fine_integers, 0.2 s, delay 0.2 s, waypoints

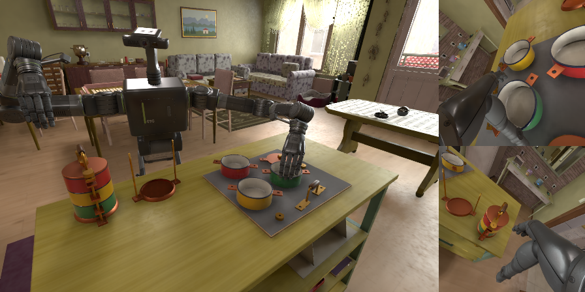R 369 -353 275, 0 0 -100, 97 25 0, 96, tips 15 -12 123, 21 106 124, 4 106 125, -13 107 122, -28 104 102. L 576 422 63, 0 0 -100, -73 69 0, 96, tips 15 31 111, 21 -125 111, 4 -126 113, -13 -126 108, -29 -119 90. Base. Camera 1186 -70 508, -85 30 -43, 33 94 1
36927,-35319,27514,19244,24812,-32,9600,1495,-1202,12307,2111,10564,12424,395,10632,12533,-1255,10667,12163,-2815,10435,10223,57604,42152,6348,12457,-28827,14,9600,1492,3120,11109,2107,-12463,11145,386,-12559,11293,-1263,-12615,10843,-2889,-11918,9018,0,0,0

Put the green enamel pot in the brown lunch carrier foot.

36850,-35381,27499,19276,24924,79,9600,1492,-1201,12307,2112,10562,12425,393,10631,12533,-1256,10666,12164,-2816,10434,10224,57592,42084,5670,12456,-28829,20,9600,1492,2820,11309,2107,-12063,11445,386,-12059,11593,-1263,-12265,11143,-2791,-11427,9409,-9,34,2
